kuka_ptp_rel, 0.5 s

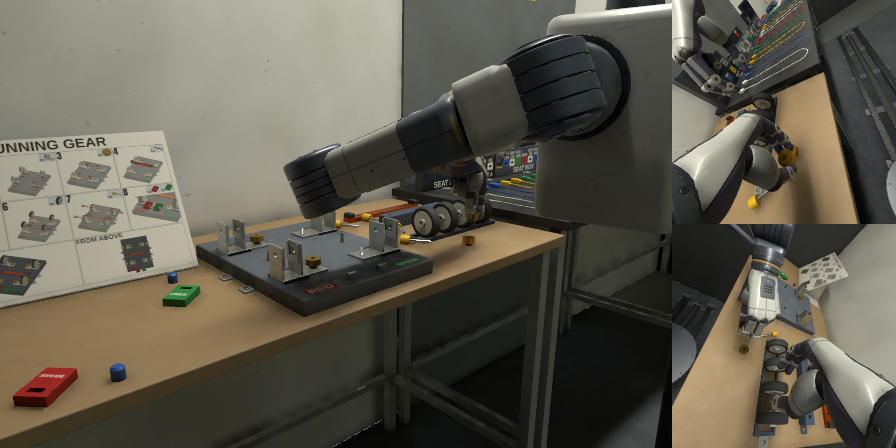R joints 92 90 -86 126 110 -61 -29, 395 -289 991, 0 0 -100, 47 88 0, 36, tips 15 21 124, 24 73 125, 6 72 125, -10 40 66, -22 39 60. L joints 67 12 -81 118 54 -70 28, 350 -137 903, 0 -1 -100, -27 96 -1, 20, tips 15 -28 124, 24 -62 125, 6 -63 125, -9 -40 59, -21 -40 53. Torso joints 656. Base. Camera -167 830 1164, 66 -70 -25, -73 -68 -2

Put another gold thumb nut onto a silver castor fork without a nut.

R: PTP_REL {A1 -0.01, A2 -0.09, A3 -0.01, A4 0.06, A5 -0.12, A6 0.04, A7 0.16}
R: GRIP(36.3)
L: PTP_REL {A1 0.54, A2 16.74, A3 7.08, A4 13.04, A5 -5.71, A6 -13.91, A7 24.08}
L: GRIP(4.8)
L: SET_index({index_x -0.1, index_y 1.1, index_z -0.1})
L: SET_ring({ring_x -0.9, ring_y -0.6, ring_z -0.4})
L: SET_little({little_x -0.8, little_y -2.3, little_z -2.7})
